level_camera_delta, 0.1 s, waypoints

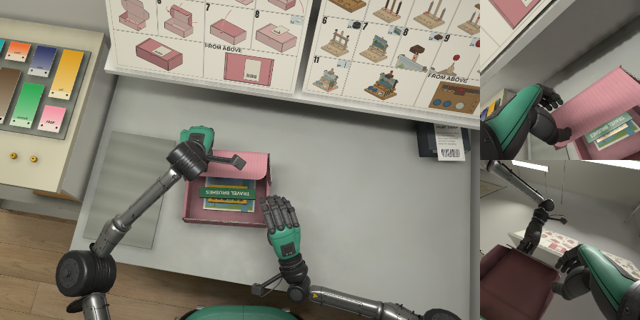R 64 1038 204, -31 20 93, -7 -98 19, 26, tips 15 26 124, 21 67 126, 4 67 125, -12 68 121, -28 70 109. L -84 1000 323, -1 99 -12, -8 -12 -99, 50, tips 14 -14 124, 21 -79 125, 4 -79 125, -12 -80 121, -28 -82 110. Base. Camera 2018, 0 95 30, 100 0 0

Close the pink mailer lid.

R529509503492492497501t500499499i500500500m500500500r500500500l500500500 L499502501500500500496t501497500i500500500m500499500r500500500 B500500500
